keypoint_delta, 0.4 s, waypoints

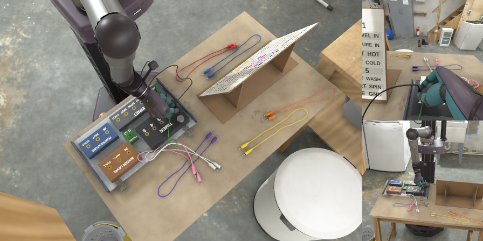R -79 1075 497, 50 83 23, 42 -1 -91, 0, tips 12 36 124, 16 57 127, 6 45 63, -10 43 56, -22 42 51. Base. Camera 1149, -5 92 38, 100 5 0

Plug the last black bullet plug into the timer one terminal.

R499505500t502512496i502489496m500500501r500500500l500499501 B501500500
